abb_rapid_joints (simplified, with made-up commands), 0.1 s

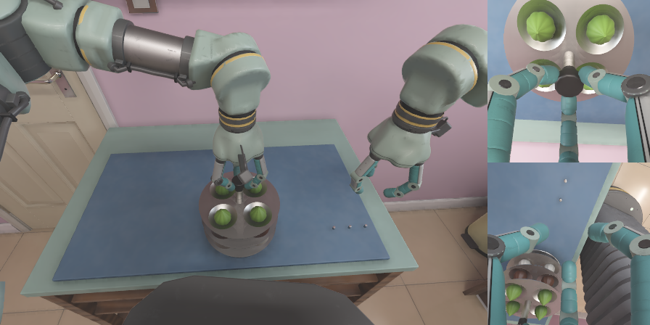R joints 104 51 -92 119 -116 113 37, 423 -235 227, 0 1 -100, -99 11 0, 47, tips 0 -31 147, 27 15 147, -27 16 147. L joints 112 19 -105 110 -100 91 -168, 423 35 214, 0 0 -100, -67 75 0, 24, tips 0 20 146, 17 -10 146, -18 -10 146. Torso joints 362. Base. Camera 107 4 598, 69 5 -72, 7 -100 0
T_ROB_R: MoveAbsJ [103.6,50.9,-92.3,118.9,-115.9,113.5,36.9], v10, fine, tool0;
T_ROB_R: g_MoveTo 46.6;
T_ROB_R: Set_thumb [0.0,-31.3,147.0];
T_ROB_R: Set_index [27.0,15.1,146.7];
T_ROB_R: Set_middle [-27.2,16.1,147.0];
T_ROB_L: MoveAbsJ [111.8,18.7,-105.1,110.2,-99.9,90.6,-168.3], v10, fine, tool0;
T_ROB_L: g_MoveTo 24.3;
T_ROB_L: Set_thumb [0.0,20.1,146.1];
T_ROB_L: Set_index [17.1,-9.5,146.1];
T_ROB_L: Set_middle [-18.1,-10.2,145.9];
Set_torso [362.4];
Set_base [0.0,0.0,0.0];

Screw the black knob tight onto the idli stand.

T_ROB_R: g_MoveTo 46.7;
T_ROB_R: Set_thumb [0.0,-31.4,147.0];
T_ROB_R: Set_index [27.1,15.3,146.7];
T_ROB_R: Set_middle [-27.3,16.2,147.0];
T_ROB_L: MoveAbsJ [112.0,18.9,-105.1,110.3,-99.9,90.8,-168.4], v10, fine, tool0;
T_ROB_L: g_MoveTo 9.3;
T_ROB_L: Set_thumb [0.0,12.1,143.1];
T_ROB_L: Set_index [8.2,-2.6,142.1];
T_ROB_L: Set_middle [-8.0,-4.3,141.9];
Set_base [0.2,0.0,0.0];
